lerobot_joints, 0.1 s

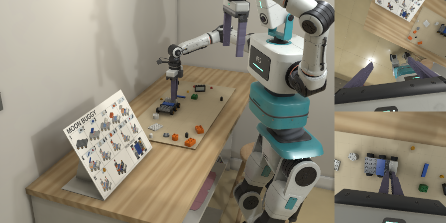R joints 76 83 -88 98 -94 78 -131, 397 -487 72, 1 0 -100, -55 -83 0, 9. L joints 162 29 -118 85 148 -110 50, 328 176 530, 0 0 -100, 0 -100 0, 128. Torso joints 382. Base. Camera 818 1492 923, -17 -89 -42, -98 19 0
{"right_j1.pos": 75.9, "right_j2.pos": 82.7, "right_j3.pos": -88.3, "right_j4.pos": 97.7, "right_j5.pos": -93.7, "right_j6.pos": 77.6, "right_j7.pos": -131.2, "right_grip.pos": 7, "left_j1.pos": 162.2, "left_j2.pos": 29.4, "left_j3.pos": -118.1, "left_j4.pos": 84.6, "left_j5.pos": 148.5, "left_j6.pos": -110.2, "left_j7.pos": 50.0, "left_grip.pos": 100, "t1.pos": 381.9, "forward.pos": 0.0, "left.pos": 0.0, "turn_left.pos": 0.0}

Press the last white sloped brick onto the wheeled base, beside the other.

{"right_j1.pos": 75.0, "right_j2.pos": 82.2, "right_j3.pos": -89.1, "right_j4.pos": 97.0, "right_j5.pos": -93.8, "right_j6.pos": 76.3, "right_j7.pos": -131.3, "right_grip.pos": 5, "left_j1.pos": 161.9, "left_j2.pos": 28.9, "left_j3.pos": -118.1, "left_j4.pos": 83.9, "left_j5.pos": 148.5, "left_j6.pos": -110.3, "left_j7.pos": 49.9, "left_grip.pos": 100, "t1.pos": 381.0, "forward.pos": 0.0, "left.pos": 0.0, "turn_left.pos": 0.0}
